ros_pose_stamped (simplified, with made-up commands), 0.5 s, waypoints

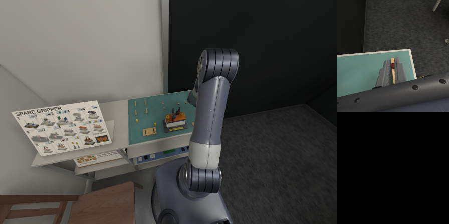R 418 -266 106, -9 -71 -70, -97 -10 22, 10. Base. Head -13 52. Camera 14 150 733, 60 -15 -79, -23 -97 1
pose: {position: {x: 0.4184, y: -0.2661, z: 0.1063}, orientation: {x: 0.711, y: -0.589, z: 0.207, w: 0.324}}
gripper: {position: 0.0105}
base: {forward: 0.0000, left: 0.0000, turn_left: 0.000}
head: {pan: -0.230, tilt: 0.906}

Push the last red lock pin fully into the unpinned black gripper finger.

pose: {position: {x: 0.4730, y: -0.1664, z: 0.1295}, orientation: {x: 0.874, y: -0.372, z: -0.069, w: 0.304}}
gripper: {position: 0.0000}
base: {forward: 0.0001, left: 0.0002, turn_left: 0.000}
